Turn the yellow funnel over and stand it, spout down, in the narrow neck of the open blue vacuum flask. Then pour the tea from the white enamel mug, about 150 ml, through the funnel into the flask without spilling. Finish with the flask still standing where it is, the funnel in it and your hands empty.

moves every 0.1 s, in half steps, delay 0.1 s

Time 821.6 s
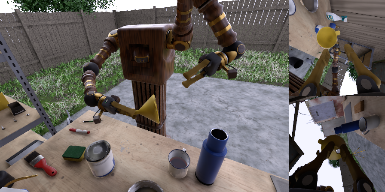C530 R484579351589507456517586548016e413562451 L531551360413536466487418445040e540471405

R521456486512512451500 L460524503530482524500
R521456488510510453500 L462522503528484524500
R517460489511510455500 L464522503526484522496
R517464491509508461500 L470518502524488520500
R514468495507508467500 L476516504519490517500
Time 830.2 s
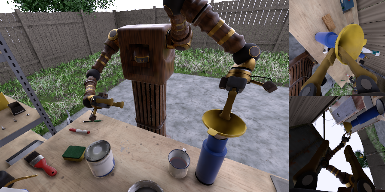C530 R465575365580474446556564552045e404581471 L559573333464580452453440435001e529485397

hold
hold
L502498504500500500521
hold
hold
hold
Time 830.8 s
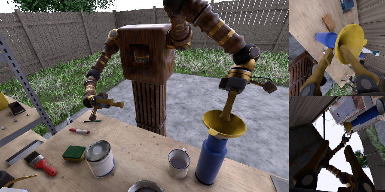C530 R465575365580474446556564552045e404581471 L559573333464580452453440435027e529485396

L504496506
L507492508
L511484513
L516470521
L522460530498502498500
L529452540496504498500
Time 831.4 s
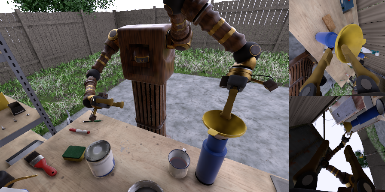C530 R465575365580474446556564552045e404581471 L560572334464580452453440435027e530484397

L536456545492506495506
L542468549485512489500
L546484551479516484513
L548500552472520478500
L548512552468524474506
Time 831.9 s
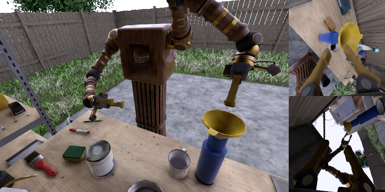C530 R465575365580474446556564552045e404581471 L566565341465578448447438442040e532478401

L546518551466526473500
L538526545466526473506
L525536540466526475500
L504548530466526475506
L483560519466528473500
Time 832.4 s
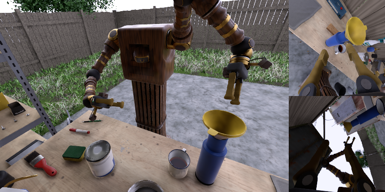C530 R465575365580474446556564552045e404581471 L574568350469571437429438466052e538479398

L465570511466528473507
L450576504464528473500
L444582500464526473506
L442584501464526473500
L440584499464526475506
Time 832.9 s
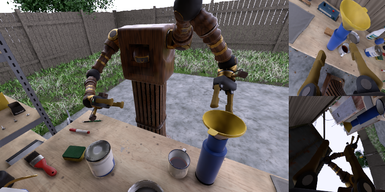C530 R465575365580474446556564552045e404581471 L567581351468560427415447493071e537492390

L438584499464528475500
L438584499464528475506
L438584501464528475500
L438584501464526475506
L438584501466526475500
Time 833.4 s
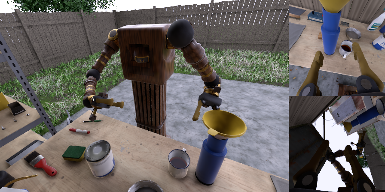C530 R465575365580474446556564552045e404581471 L555597350464548420409464520083e531513384

L438582501466526475506
L438582501466526475500
L442576503468526476505
L448568502470522480500
L458554503477518484500
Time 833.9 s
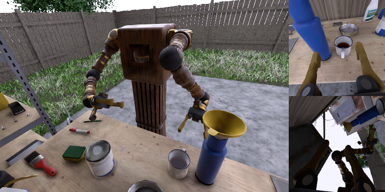C530 R465575365580474446556564552045e404581471 L543614349457536417410487542100e524535385

L472538502483512489500
L484522503
L494510502496504496500
hold
hold
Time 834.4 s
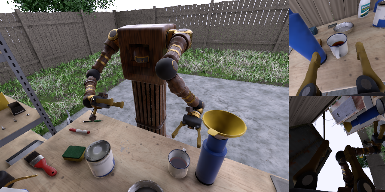C530 R465575365580474446556564552045e404581471 L537621349452530418413499550100e521545388

hold
hold
L496508494
L487520485
L476536472500502500500
L469548460
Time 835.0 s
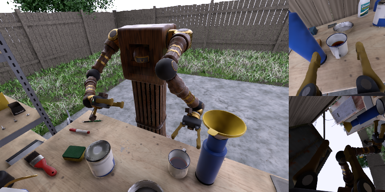C530 R465575365580474446556564552045e404581471 L536622348452530418414500551100e520545388

L466550450e504524504
L466546448500502500500
L468538448
L470532450
L474524454
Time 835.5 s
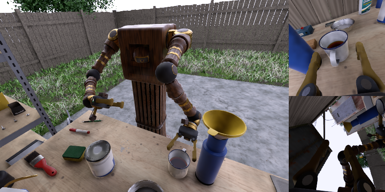C530 R465575365580474446556564552045e404581471 L529631339450530418415500552100e521549389

L479518460
L484512469
L488508477
hold
hold
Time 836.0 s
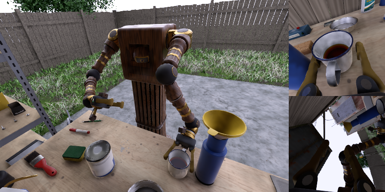C530 R465575365580474446556564552045e404581471 L525635330450530419415500552100e521551389

hold
hold
L502498502500500500460
hold
hold
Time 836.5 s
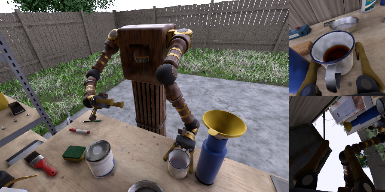C530 R465575365580474446556564552045e404581471 L525636329451530419414500552090e521551389

hold
hold
hold
hold
hold
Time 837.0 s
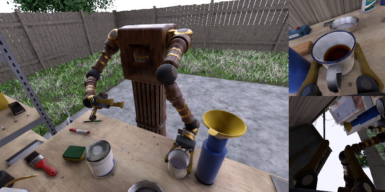C530 R465575365580474446556564552045e404581471 L525636329451530419415500552084e521551389

L500498502
hold
hold
L500494502
L500490502
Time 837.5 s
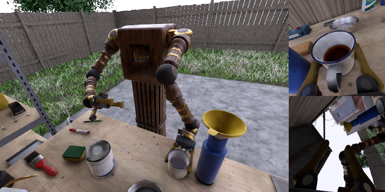C530 R465575365580474446556564552045e404581471 L525636329451530419414500552084e521551389

L500480504
L500468504
L499452508498502500500
L497434510
L491414515498506500500e482434495
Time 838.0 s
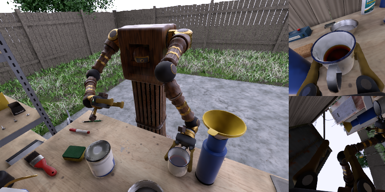C530 R465575365580474446556564552045e404581471 L524631329450530419415500552084e520548389

L487396519500508500500
L482380523500512500500
L476370530500514500500
L471362536498516502500
L467356541498518502500e464392529
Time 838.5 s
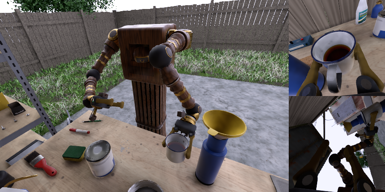C530 R465575365580474446556564552045e404581471 L521611333446531422418500557084e514532389

L465354543498520502500e465390537
L465352543498522500500e465388545
L465354545500522500500e472388550
L467356543500522500500e492376551
L473360540502520502500e506378552
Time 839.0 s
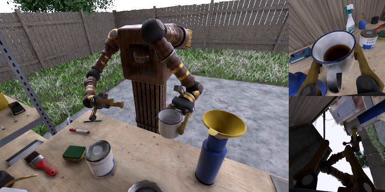C530 R465575365580474446556564552045e405581471 L514583340436530430426500567084e507509397

L483368537504520506500e526382546
L498384530509520509500e545396533
L514400521513518513500e556418518
L533422509519518517500e566444497
L552440500526516520500
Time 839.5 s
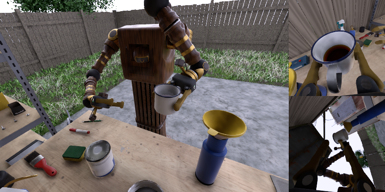C530 R465575365580474446556564552045e405581471 L511561346426530440435493576084e512486405

L571458490530514524500
L583470486534512527500
L591478481536512529500
L593484481538512529500
L587488481534510525500e601526452
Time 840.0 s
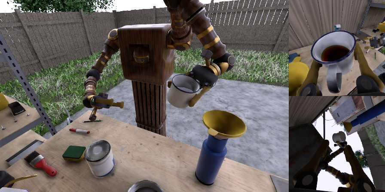C530 R465575365580474446556564552045e404581471 L525553343416528453446466577084e530480400

L577490484530508522500e602520464
L561490489523506518500e590516475
L548490492519504515500e573514482
L534492497513502509500e551514486
L520494498508502505500e535512489
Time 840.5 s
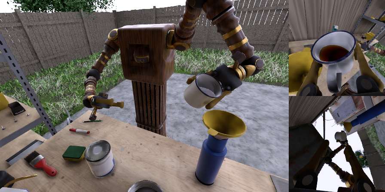C530 R465575365580474446556564552045e404581471 L537552339410523462456445571084e549481395

R500498506 L512496501
hold
hold
hold
hold
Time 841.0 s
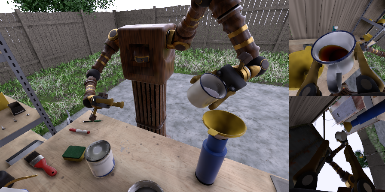C530 R465575365580474446556564552045e404581471 L539552339410522464458443570084e555480395

hold
hold
hold
hold
hold
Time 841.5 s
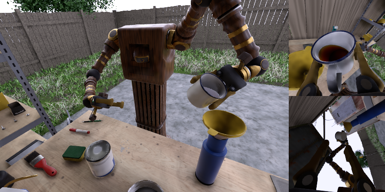C530 R465575365580474446556564552045e404581471 L539552339410522464458443570084e555480395

hold
L502500506502500502500
L502502504506500504500
L504504504511500507500
L506506502517500511500
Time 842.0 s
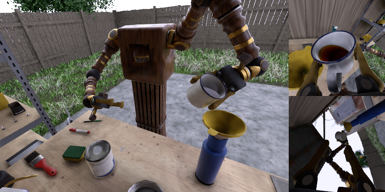C530 R464575365580474446556564552045e404581471 L539552339409522464458441569084e555481395

L506504500521500514500
L508500497523500516500
L508494497523500516500
L508492497523500516500
L506492500521500514500
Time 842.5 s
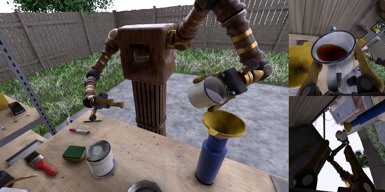C530 R465575365580474446556564552045e404581471 L540552338407518467465428560084e558483393

L504494500517500513500
L504494502515500509500e509522487
L502494504513500509500
L502494504513500507500e519516492
L502494504513500509500
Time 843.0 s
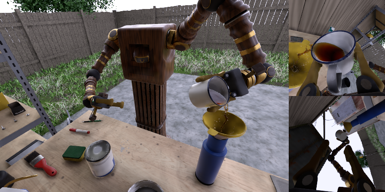C530 R465575365580474446556564552045e404581471 L541552337406514469471419551084e561484393

L504494504513500509500
L504496504513500507500
L504496504513500507500
L502496502513500507500
L502496502513500509500
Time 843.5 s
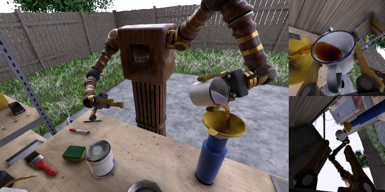C530 R464575365580474446556564552045e404581471 L541551337405512470475414544084e565484393

L502496502513500509500
L504496504513500509500
L504496504513500509500
L504496504513500509500
L504496502513500509500
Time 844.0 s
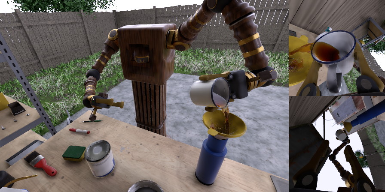C530 R464575365580474446556564552045e404581471 L541551336405508471481409536084e567486393

L504498502515500509500
L504498502515502509500
L504498502515502509500
L504498502517500511500e507528485
L504498500517500511500
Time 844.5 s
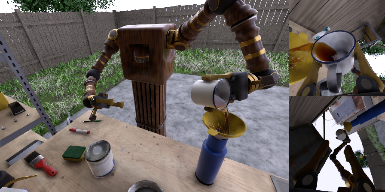C530 R464575365580474446556564552045e404581471 L542551336404505472487405527084e568487392

L506496500517500511500e519524490
L506496500517500511500
L506496500517500511500e523526490
L506498500517500511500
L506498500517500511500
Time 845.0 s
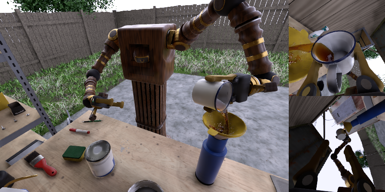C530 R464575365580474446556564552045e404581471 L542551335404501472494401516084e573488393

L504498500517500511500
L506496500517500511500
L506496500519500513500
L506494498519500513500
L506494498521500514500
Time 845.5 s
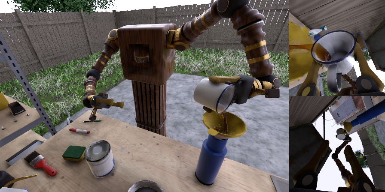C530 R464575365580474446556564552045e404581471 L543550334404497472502400504084e576490393

L508492495521500514500
L508492495523500514500
L508490495521500514500
L506492498517500511500
L506492500513500509500
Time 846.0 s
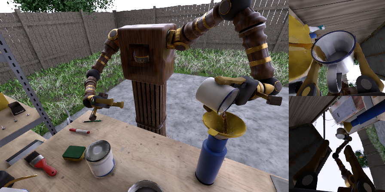C530 R465575365580474446556564552045e404581471 L544549332405492471512401490084e578492392

L504496502
hold
hold
hold
hold
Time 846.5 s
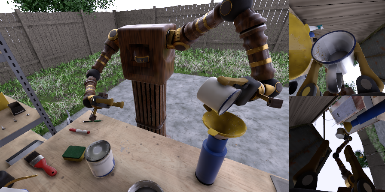C530 R465575365580474446556564552045e404581471 L545549331405490471515402485084e579493392

hold
hold
L500496506
hold
hold
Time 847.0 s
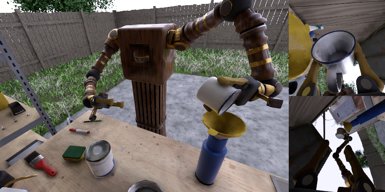C530 R465575365580474446556564552045e404581471 L545549331405490471515402485084e579493392

hold
hold
hold
hold
hold
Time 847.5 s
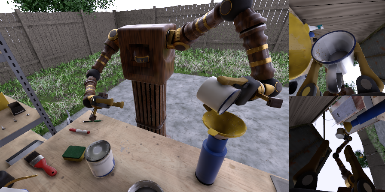C530 R465575365580474446556564552045e404581471 L544549332405490471515402485084e579493392

hold
hold
L500500506498500498500
L501500508496500496500
L499502510487500491500
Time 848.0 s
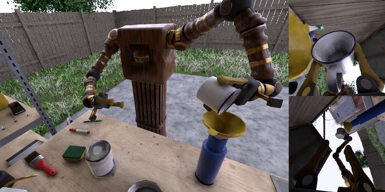C530 R465575365580474446556564552045e404581471 L544549332405490471515402486084e579493392

L497502512481500485500
L493504517470500480500
L491504519464500475500
L490504521460502473500
L491504519458502471500
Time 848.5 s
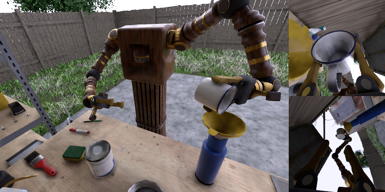C530 R465575365580474446556564552045e404581471 L543550333404496471504400502084e577491392

L491502519455502469500
L493502517455500469500
L493500517455500469500
L495502516455500469500
L495504514455502469500
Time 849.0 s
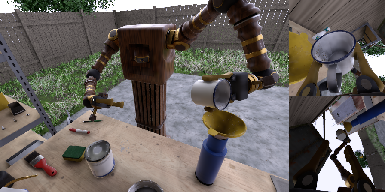C530 R465575365580474446556564552045e404581471 L541551336405506471484406530084e572486394

L497504512455502469500
L497506512455502469500e472496496
L495506512455500469500
L491506517455500469500
L485506519455500469500
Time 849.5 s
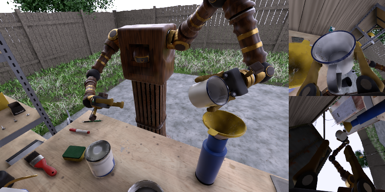C530 R465575365580474446556564552045e404581471 L540552338407517468467424556084e568482396

L474506522457498469500
L458504523457496469500
L440504527457494469500
L424504528457492467500
L414508531457490467500
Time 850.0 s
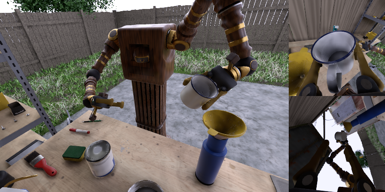C530 R465575365580474446556564552045e404581471 L533553341412525459452451573084e561476399

L408508531459490467500
L408510531459490467500
L412514531461488467500
L426530524466488471500
L443550514472486476500e388548485
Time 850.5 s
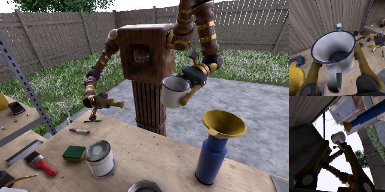C530 R465575365580474446556564552045e404581471 L515555346422530445439484578084e543470406

L470578500481484483500e381588461
L495604486487482489500e373630444
L512626477492482495500e377660437
L524638472496480496500e411676435
L530646472498480498500e435678443
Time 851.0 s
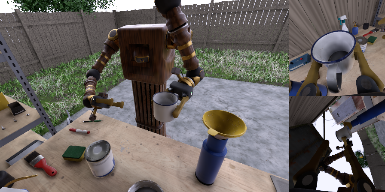C530 R464575365580474446556564552045e404581471 L510572344431530434430499572084e522484400

R502496504500500500500 L534648469500478500500e460672451
L536650469500478500500e483664457
L536648467500478500500e488666471
L536648467500478500500e498656478
L536646469500480500500e511650485
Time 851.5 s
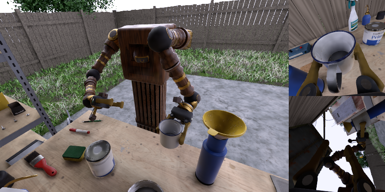C530 R464575365580474446556564553045e404581471 L516601337441530425421500562084e514515391

L530640474500482500500e525634488
L526632478500484500500e532624494
L521616484500488500500e534606497
R502498506 L515596491
L510570495
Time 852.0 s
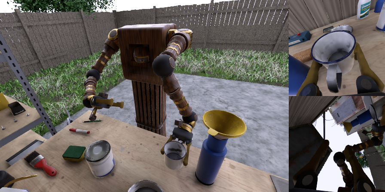C530 R464575365580474446556564553045e404581471 L521627332449530419415500553084e518541388

L506548500502498500500
L504528502
L502516504
hold
hold
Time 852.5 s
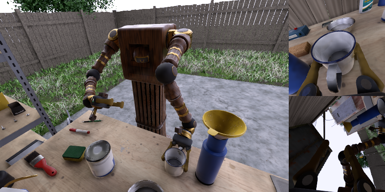C530 R464575365580474446556564553045e404581471 L521636331450530419415500552084e521550389

hold
L502502504500498500516
hold
hold
hold
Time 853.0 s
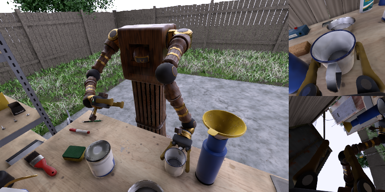C530 R465575365580474446556564553045e404581471 L521636331451530418414500552100e521550389

L502496504
L505492512
L512488521e487508509
L523478540e479504512
L535466557e477500512
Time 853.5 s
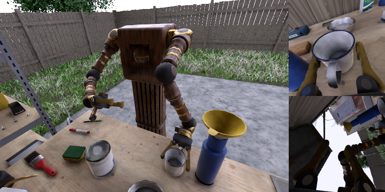C530 R465575365580474446556564553045e404581471 L522635333451530418414500551100e520550389

L544450573e482486505
L548438578e490476499
L551422582
L548414578
L541420567
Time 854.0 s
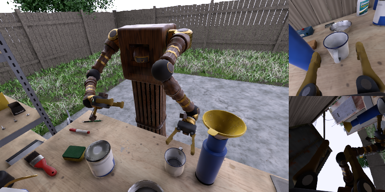C530 R465575365580474446556564553045e404581471 L530625346451531418414500551100e517547390

L530438550
L518462531
hold
hold
L504496504
